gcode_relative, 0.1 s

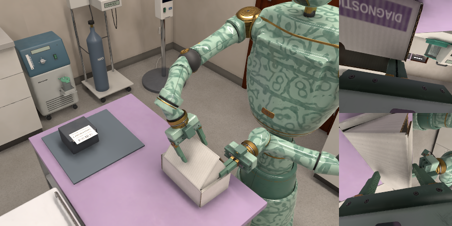R 525 -20 149, -23 37 -90, -97 -1 25, 85. L 492 82 102, 99 1 -13, -1 100 0, 2. Base. Camera 1050 523 911, -48 -62 -62, -79 62 -1

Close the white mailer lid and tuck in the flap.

T1 G91 G1 X0.0 Y0.0 Z0.0 A0.0 B0.0 C0.0 S84.8
T2 G91 G1 X0.0 Y0.0 Z0.0 A0.0 B0.0 C0.0 S0.0
